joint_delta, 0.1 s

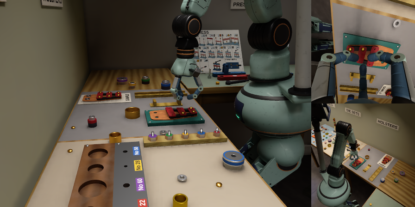R joints -32 16 131 -10 27 44, 289 191 86, 1 0 -100, 100 -6 1, 24, tips 0 -20 133, 17 10 133, -17 10 132. Torso joints 272. Base. Camera 271 1074 379, 13 -93 -33, -99 -13 0

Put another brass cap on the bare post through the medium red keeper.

R505506492506503489501t500500501i500500500m500501500 B517499500
